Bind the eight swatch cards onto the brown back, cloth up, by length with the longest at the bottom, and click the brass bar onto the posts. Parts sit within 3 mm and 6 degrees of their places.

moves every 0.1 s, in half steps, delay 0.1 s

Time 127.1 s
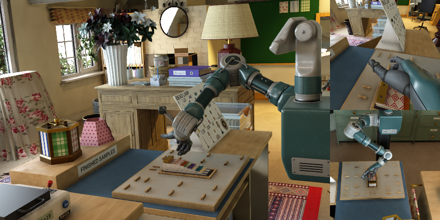C512 R498620630448581527546500589036t575582587i524636604m504631620r483610619l467578605e564545640

Rt490510494i500501499m500507494r500514490
Rt497494505i494478518m499479513r500494504l498505495
Rt495479513i490445529m499431514r502456516l502483510
Rt484466513i493420522m501404481r505413497l513441511
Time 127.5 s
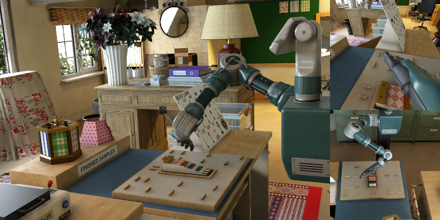C512 R498620630449581527546500589018t558599578i522629611m504634617r483633608l457618589e564545640

Rt473457503i497428507m503424454r506415459l519423481
Rt472462494i501458497m502466455r505450447l516442461
Rt480476493i501485497l510478462
Rt489487496i500497499m500499493
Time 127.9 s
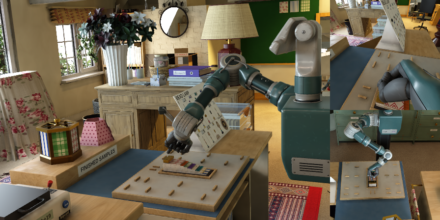C512 R498620630449581527546500589000t530553584i517550625m506544578r490540572l476539570e564545640

Ri500496499r500500497l501500494
R502502499t497497499i500498500l500500498
R502506499i500499500
R502508499
